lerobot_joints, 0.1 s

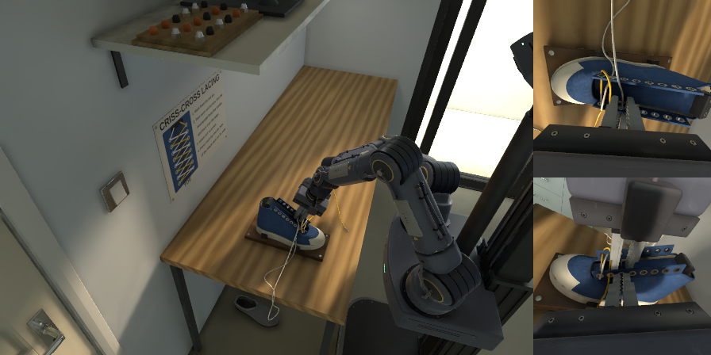R joints 66 89 79 112 -72 35 -77, 489 -78 116, 34 85 -41, 83 -6 56, 3. L joints -41 49 -9 98 -40 32 152, 489 -46 123, 35 -3 -93, 93 -7 35, 13. Torso joints 535. Base. Camera 363 818 1047, 21 -73 -65, -96 -28 0
{"right_j1.pos": 65.8, "right_j2.pos": 89.2, "right_j3.pos": 79.3, "right_j4.pos": 111.7, "right_j5.pos": -72.2, "right_j6.pos": 35.2, "right_j7.pos": -76.7, "right_grip.pos": 3, "left_j1.pos": -41.2, "left_j2.pos": 49.0, "left_j3.pos": -8.8, "left_j4.pos": 98.3, "left_j5.pos": -39.9, "left_j6.pos": 32.1, "left_j7.pos": 151.6, "left_grip.pos": 12, "t1.pos": 534.8, "forward.pos": 0.0, "left.pos": 0.0, "turn_left.pos": 0.0}

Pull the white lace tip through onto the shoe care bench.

{"right_j1.pos": 65.8, "right_j2.pos": 89.2, "right_j3.pos": 79.3, "right_j4.pos": 111.7, "right_j5.pos": -72.2, "right_j6.pos": 35.2, "right_j7.pos": -76.7, "right_grip.pos": 3, "left_j1.pos": -41.2, "left_j2.pos": 49.0, "left_j3.pos": -8.8, "left_j4.pos": 98.4, "left_j5.pos": -39.9, "left_j6.pos": 32.1, "left_j7.pos": 151.6, "left_grip.pos": 12, "t1.pos": 534.8, "forward.pos": 0.0, "left.pos": 0.0, "turn_left.pos": 0.0}
